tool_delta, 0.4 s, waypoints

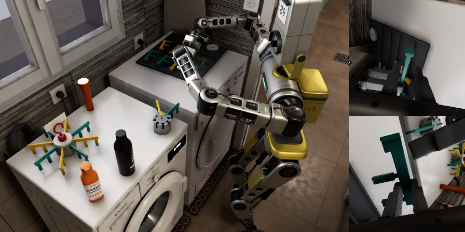R 55 825 1282, -41 70 -58, -41 -71 -57, 16. L 87 809 1227, 26 70 67, -41 71 -58, 24. Base. Camera 1915, 0 69 73, 100 0 0

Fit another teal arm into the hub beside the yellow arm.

R500500500500500500484 L501500526500501500500 B500500500
